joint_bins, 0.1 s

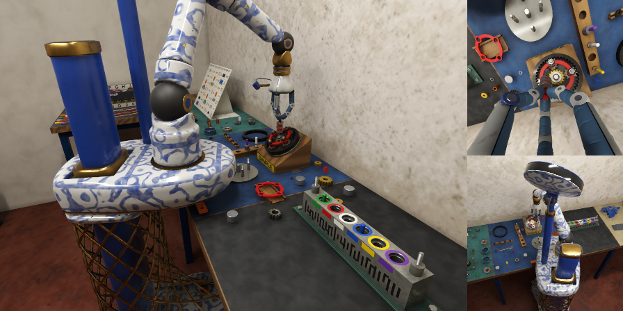R joints -68 25 -40 109 20 53 -41, 407 248 213, 0 0 -100, 51 86 0, 5, tips 0 -10 146, 9 6 146, -9 5 147. Torso joints 578. Base. Camera 219 -753 509, 1 91 -41, 100 -2 -4

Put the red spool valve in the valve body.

139 123 127 135 124 125 112 0 128 128 128 128 128 128 128 128 128 128 128 128 128
